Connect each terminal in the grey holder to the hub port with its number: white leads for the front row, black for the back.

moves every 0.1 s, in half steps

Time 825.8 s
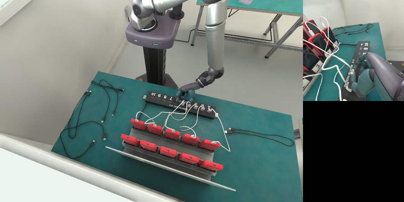C563 R532676334478568430406503533004t516533606i519560608m507545562r490543555l478542550e547563390

R502506501495486504500
hold
hold
hold
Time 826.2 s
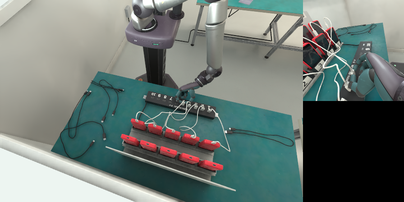C563 R532676334480566428404502528004t516533606i519560608m507545562r490543555l478542550e549563392

hold
R500502500
R499500502t500512493i502485491
Rt500504498i501494498
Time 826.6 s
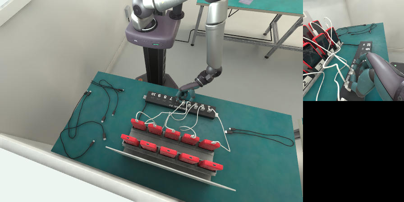C563 R532676334481566428404502527004t517533606i521559608m507545562r490543555l478542550e549563392

R497498500t500499500i499501500
Rt500496500i498504500
Rt500494501i499506500
Rt500493502i498507500m500499505r500498504l501498504
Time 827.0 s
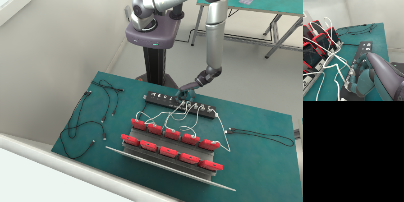C563 R532676334481566428404502527011t516529607i519564608m507545562r490543556l478542551e549563392

Rt501496500i498504499m500498507r500499503l500499503
Rm500499508r500498507l501498506
R500498500500502500500m500500506r500499504l500499503
R498490499499506502500m500500505l500500502
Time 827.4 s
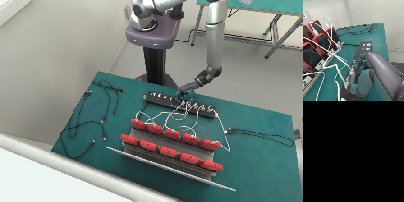C563 R532676334481566428404502528014t517526606i517567607m507544572r490541562l478539556e549563392

R500480497498512503500t501500500r500500502l500500502
R498476496498516503500
R499476494498518503500t502500500r500500502
R500484497499516502500t500501500r500500502l501500502
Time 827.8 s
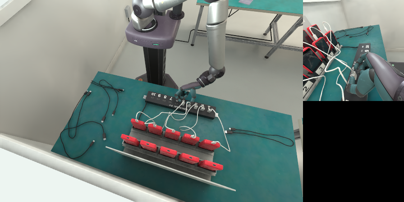C563 R532673333474565429406501535013t517526606i517567607m507543574r490541564l478539558e548563391

hold
hold
Rt501505500i501495500r500500501
Ri500499500
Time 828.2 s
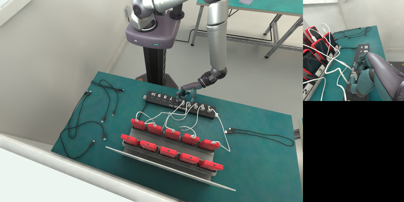C563 R532672333472565430407500538010t517529606i518564607m507543574r490540566l479539560e548563390

Rt501508497i501493497m500500498r500500498l500500498
Rt501502500i500496500m500500501r500499500l500499500
Rt500501501
Rt500500501i500497502r500500501l500500501
Rt500502501i500497501
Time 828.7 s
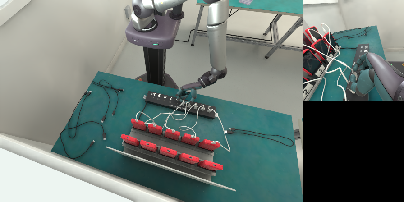C563 R532672333471565430407500538004t517532606i518560608m507543575r490540566l479539559e548563390

Rt500504500
Rt501503498i501497498m499500499
Rt502510495i502491495m500500497r500500498l500500498
Rt501500499i500498499m500501500r499500500l501500500
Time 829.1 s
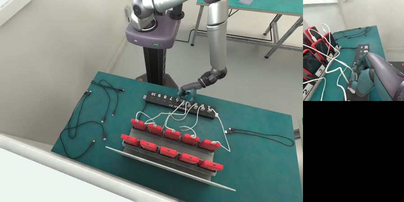C563 R532672333471565430407500538000t517537605i519555606m506543573r490540565l479539559e548563390

Rt501504498i501495498m500500499r500500498l500500499
Rt500497502i500502502m500500501r500500501l500500501
Rt500501500i500499500m500500499r500500499l500500499
Rt500502500i500498500m500500497r500500497l501500497
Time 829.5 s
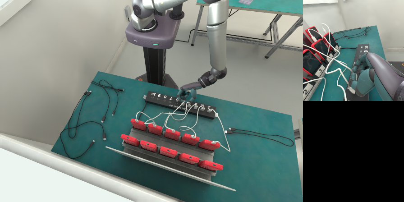C563 R532672333471565430407500538000t518537605i519554607m506543573r490540565l479539559e548563390

R499502502t500502500i500498500
R497508500t500501500m500500497r500500497
R497512500497500500500m500500498r500501498l500501499
R497514500r500501500
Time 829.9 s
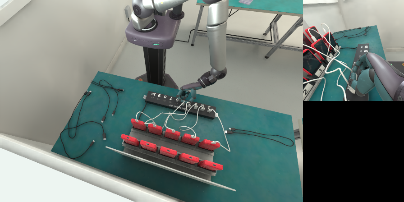C563 R532673333471565429407500538000t518538605i519553607m506544569r490540561l479539556e548563390

R499514502t500500501i500500501m500500501l500500501
R499516502r500500502
R499518502m500500502l500500502
R500520500t499499501i499501501m500500502r500500502
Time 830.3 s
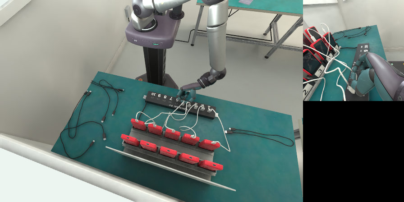C563 R532674333471564429407500538000t519538605i520553607m506543570r490541563l479540557e548565390

R500518500l500500501
Rm500500502
Rr500500501l500499501
hold
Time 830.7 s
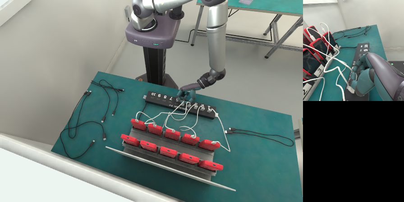C563 R532675333471564429407500538000t519538605i519553606m507543573r490541564l478539558e549565390

hold
R500502500
R499490504
R506480519t499497501i500503502m500500501r500500501
R512466538t499494502i499508502l501500501
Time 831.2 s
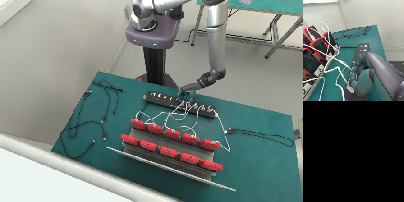C563 R532674334471564429407500538000t518537606i519554607m507543573r490541565l478539558e548564390

R520450557500500500500t500493501i499510501m500500501r500500501e500454540
R524440565t500494501i499508500e498446546
R519452551t500497500
R511470533
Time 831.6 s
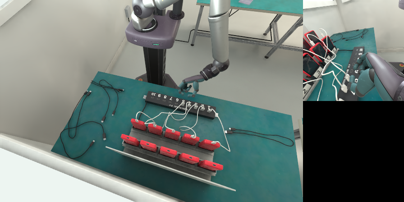C563 R535666342472564429407501537009t518530607i518564608m507543574r490541566l479539559e548557396

hold
hold
hold
hold
R500464507
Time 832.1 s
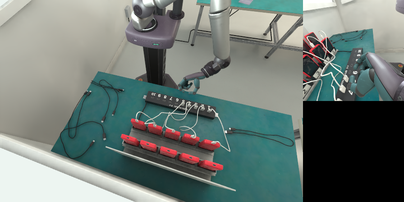C563 R536665343471564429407500538009t518530607i518564608m507543574r490541566l479539559e548556397

R503430512
R504400518
R504388518
R504384515e453422537
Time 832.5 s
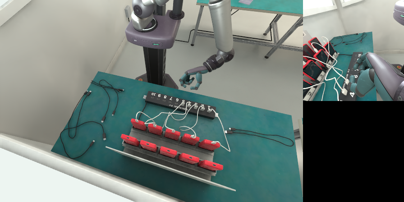C563 R537653345472564429407500538009t518530607i518564608m507543574r490541566l479539559e543547400

R503388512e454430538
R500416510
hold
hold
